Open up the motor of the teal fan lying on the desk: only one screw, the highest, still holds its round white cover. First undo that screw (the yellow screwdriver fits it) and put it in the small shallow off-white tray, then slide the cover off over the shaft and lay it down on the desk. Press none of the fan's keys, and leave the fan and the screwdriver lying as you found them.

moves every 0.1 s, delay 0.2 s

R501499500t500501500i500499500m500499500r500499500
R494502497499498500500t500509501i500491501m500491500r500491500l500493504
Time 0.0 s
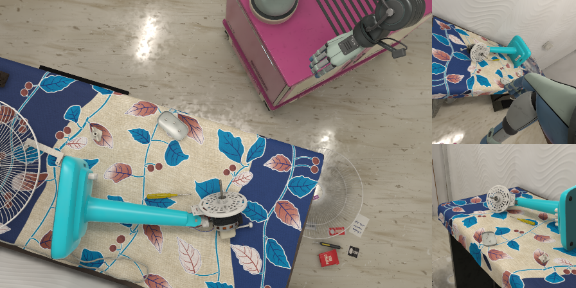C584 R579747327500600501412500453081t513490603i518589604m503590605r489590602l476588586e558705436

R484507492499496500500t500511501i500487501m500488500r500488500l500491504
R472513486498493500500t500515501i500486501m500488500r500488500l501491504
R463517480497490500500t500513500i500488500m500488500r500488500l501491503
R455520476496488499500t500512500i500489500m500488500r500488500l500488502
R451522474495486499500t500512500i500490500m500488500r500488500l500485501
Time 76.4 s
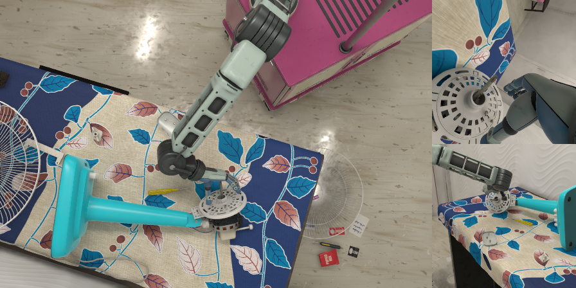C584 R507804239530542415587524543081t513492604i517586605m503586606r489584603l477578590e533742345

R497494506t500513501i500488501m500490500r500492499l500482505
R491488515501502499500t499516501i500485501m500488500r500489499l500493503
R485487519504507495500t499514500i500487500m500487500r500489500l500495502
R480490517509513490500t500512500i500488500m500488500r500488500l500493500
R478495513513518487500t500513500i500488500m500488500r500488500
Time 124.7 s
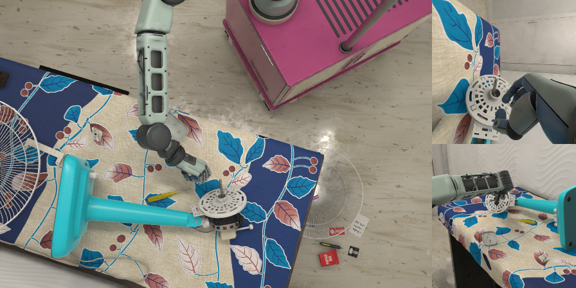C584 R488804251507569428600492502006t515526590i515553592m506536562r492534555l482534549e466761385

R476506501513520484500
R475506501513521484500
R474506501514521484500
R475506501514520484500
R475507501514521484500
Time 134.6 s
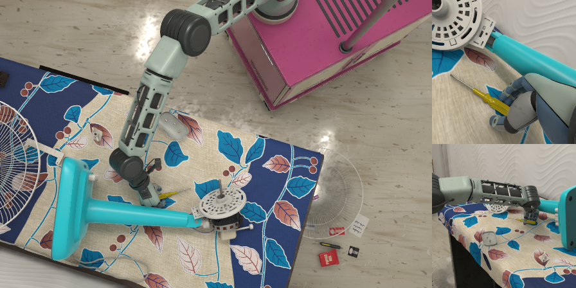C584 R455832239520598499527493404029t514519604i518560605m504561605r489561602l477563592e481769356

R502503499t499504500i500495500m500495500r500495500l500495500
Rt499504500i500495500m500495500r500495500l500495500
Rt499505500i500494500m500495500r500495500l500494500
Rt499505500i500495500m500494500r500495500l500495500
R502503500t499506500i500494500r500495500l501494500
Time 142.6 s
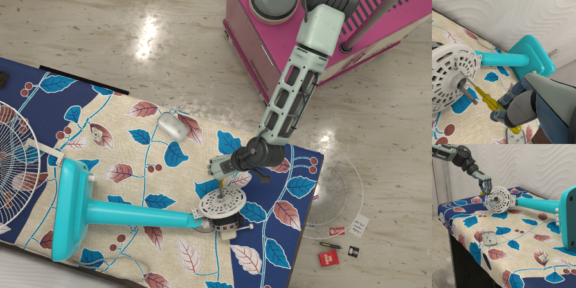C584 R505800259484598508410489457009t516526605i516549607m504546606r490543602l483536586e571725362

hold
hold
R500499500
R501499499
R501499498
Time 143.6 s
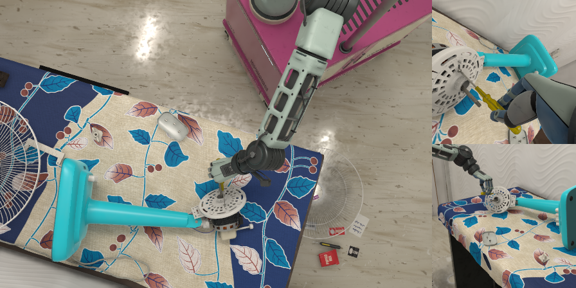C584 R506800257485599508410490457009t516526605i516549607m504546606r490543602l483536586e571726361

R502500499499499504500
R503500499499497509500
R504500500498495514500
R505501500497494516500
R505502500497494517500
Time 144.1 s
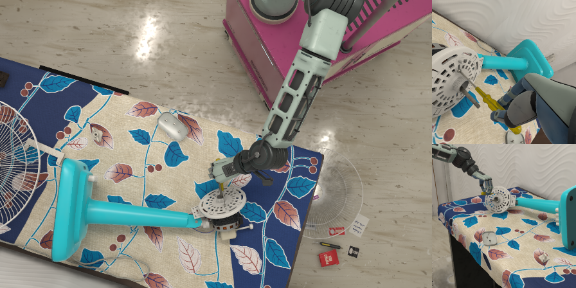C584 R506800257476597507413481455009t515526605i516549607m504546606r490543602l483536586e574726360

R504501500498494518500
R505502500498494518500
R505502501497494518500
R504501501497494517500
R503501501498494517500
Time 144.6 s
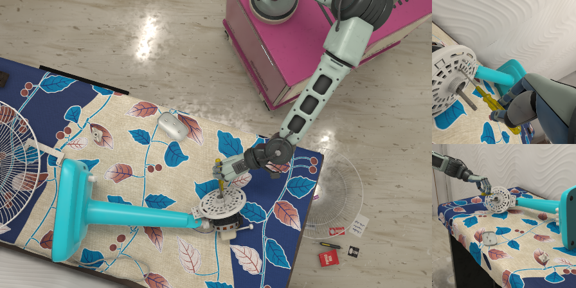C584 R506801257446584498429453448009t516527605i516549607m504546606r490543602l483536586e592732359

R503501501498495515500
R503500501498496512500
R502500501499498507500
hold
R501499500
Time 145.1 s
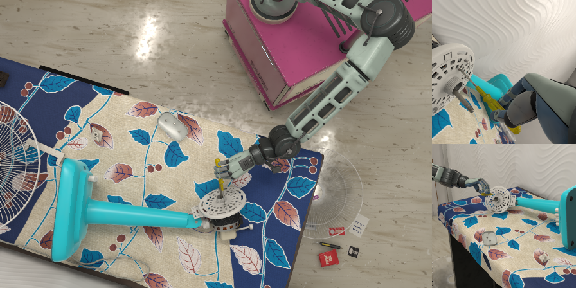C584 R507801257427567489449435444009t516527605i516549607m504546606r490543602l483536586e616750354

hold
R501499501
R500498504
R499497506500500499500
R499495503503503493500
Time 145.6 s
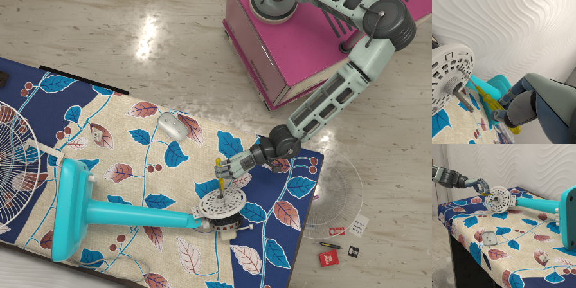C584 R507801257426567489449434445009t516527605i516549607m504546606r490543602l483536586e617752354

R499494500505507485500
R497493499505509477500
R497494499505510473500
R496494499504509474500
R498496498503506478500
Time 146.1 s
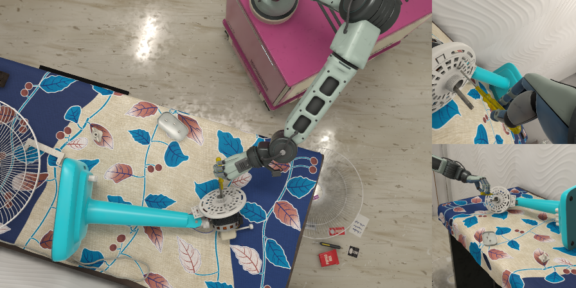C584 R506800258441581499432450446009t516527605i516549607m504546606r490543602l483536586e598735359

R499497499501504487500
hold
R501499500500500499500
hold
R500498501
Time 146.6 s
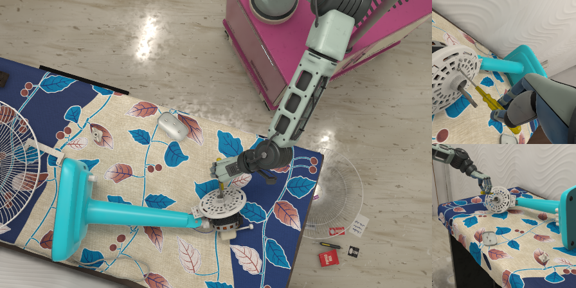C584 R506799257470595509415477453009t516527605i516549607m504546606r490543602l483536586e578727361

hold
R501499502500499503500
R501500502499498505500
R502500500499498504500
R501500499
R501500498
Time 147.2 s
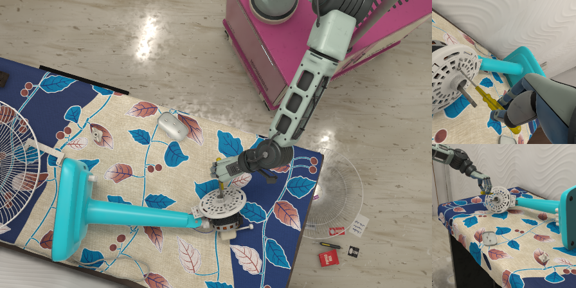C584 R506800257467594508416474452009t516527605i516549607m504546606r490543602l483536586e579727361

hold
R501499499
R501500498
R501500498
hold
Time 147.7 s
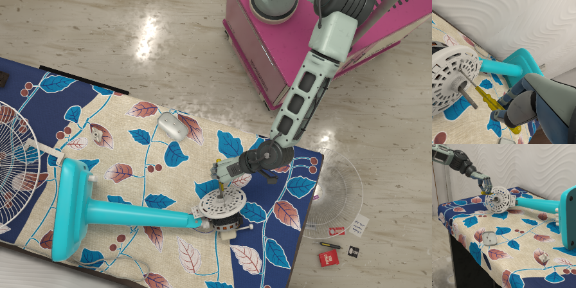C584 R506800257466594507417473451009t516527605i516549607m504546606r490543602l483536586e580728360

hold
hold
R502499500499499504500
R503500500499497509500
R504501500498495514500
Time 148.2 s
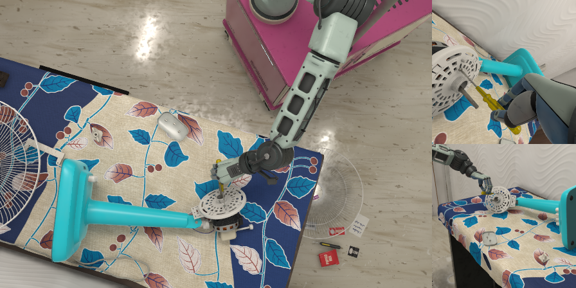C584 R506800256465594507417473451009t516527605i516549607m504546606r490543602l483536586e580728360

R504501501498495516500
R504502501498495516500
R503501501498495514500
R503501501498495513500
R503501501498495513500
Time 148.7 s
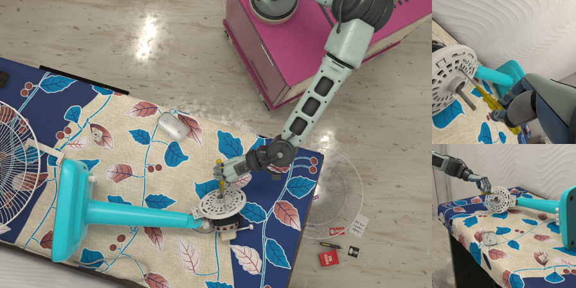C584 R506800256444583501430453447009t516527605i516549607m504546606r490543602l483536586e595734358

R503501501498496513500
R502500501498497511500
R502500501499498507500
hold
R500499500
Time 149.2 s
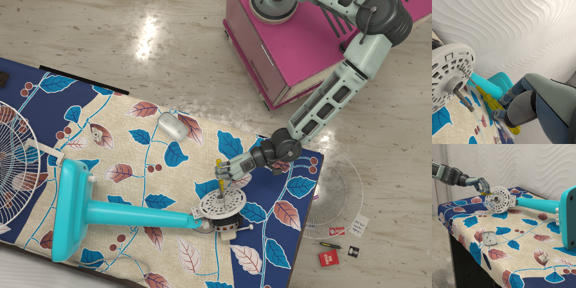C584 R507801256427568493447437444009t516527605i516549607m504546606r490543602l483536586e613748355

hold
R500499500500500499500
R500498499501502493500
R499498499502504487500
R498497499502505484500
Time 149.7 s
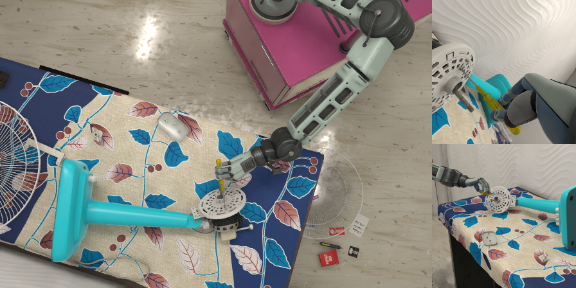C584 R507801256425566492448436443009t516527605i516549607m504546606r490543602l483536586e614749354

R499497498502506484500
R499496498502506483500
R498497498502505483500
R498497498502505483500
R498497498502505483500
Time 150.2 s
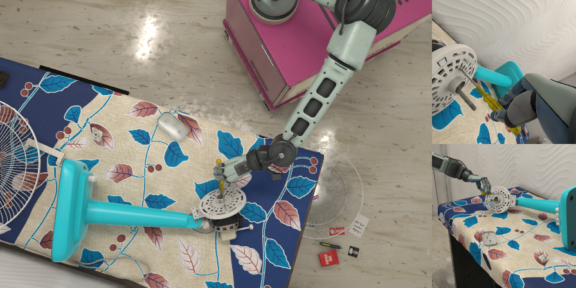C584 R506801256444583501429453447009t516527605i516549607m504546606r490543602l483536586e592733358

R498498498502505483500
R498498499502506483500
R498498499502506483500
R498498498502505484500
R499498499501503489500
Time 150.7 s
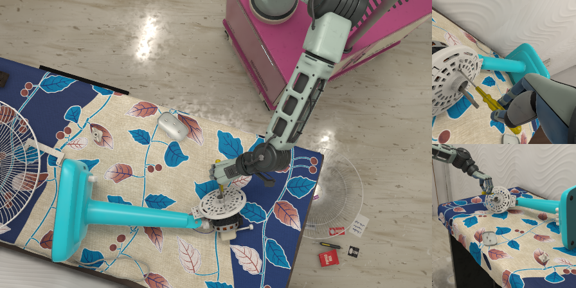C584 R506800256473596510414480453009t515526605i516549607m504546606r490544602l483536586e574728359

hold
hold
hold
R503500500499498506500
R504500500498495513500
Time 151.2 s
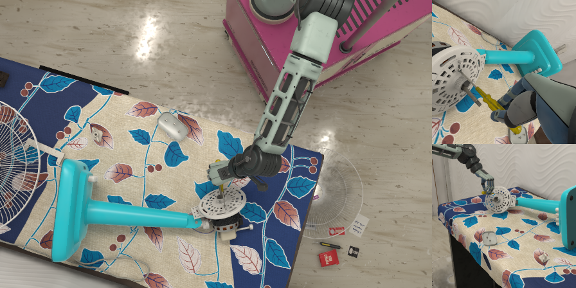C584 R505800256491599513409498458009t515526605i516549607m504546606r490544602l483536586e568727358

R505500500497494516500
R505500500497495517500
R505500500498495517500
R505501500498494516500
R505501501498494516500
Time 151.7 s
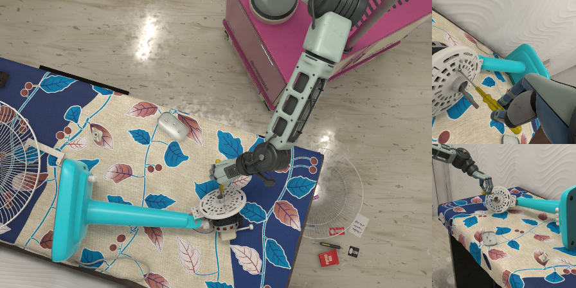C584 R506800256469595508415476453009t515527605i516549607m504546606r490544602l483536586e578728359

R505501501498494517500
R504502501497494517500
R504501501497495515500
R503500500499497510500
R502500500
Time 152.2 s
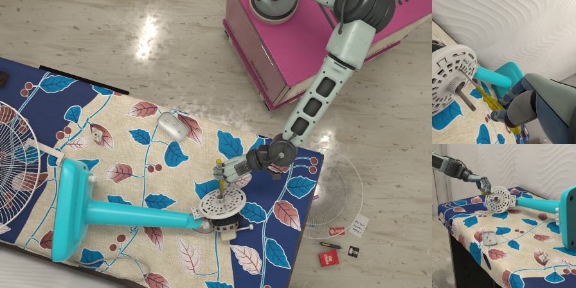C584 R506800256441581500432450446009t516527605i516549607m504546606r490544602l483536586e596735358

hold
R501499500
R501499500499499501500
R501501500499497507500
R502502501498496513500
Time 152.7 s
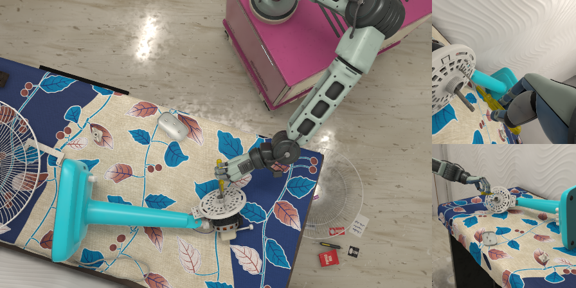C584 R507800256435576497438444445009t516527605i516549607m504546606r490543602l483536586e603739357

R503502501498495516500
R503501501498494516500e551560485
R503501501498495516500e547568484
R503502502498496515500e540570485
R502501502498497510500e523546491
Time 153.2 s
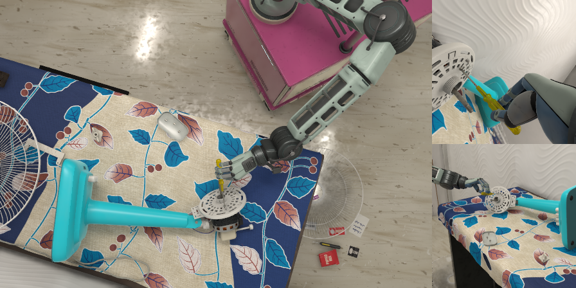C584 R507801256421560489456431443009t516527605i516549607m504546606r490543602l483536586e621758352

R501499501e507517497
Re501504499
hold
hold
Re493485502
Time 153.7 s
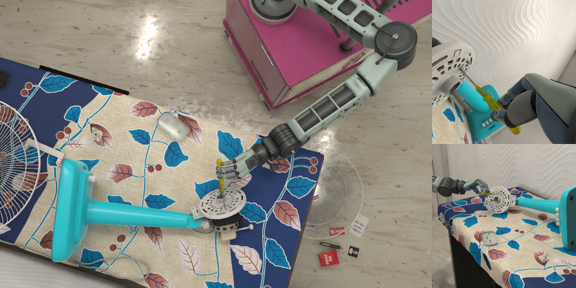C584 R508801256413547484469424443009t516527605i516549607m504546606r490543602l483536586e632777348

R500500501e485469505
Re480463506
R500500500e478465506
Re477467506
Re475469505
